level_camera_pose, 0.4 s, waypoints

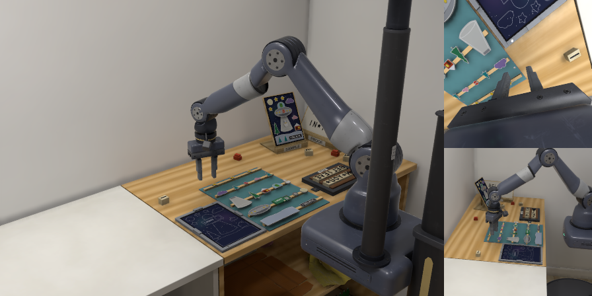R -61 760 1561, 0 100 -1, -94 0 -35, 37. Base. Camera 844, -1 39 92, 100 1 0
R485690640500600499406500465037 B500500500

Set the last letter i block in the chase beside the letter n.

R458691634501600499419500441037
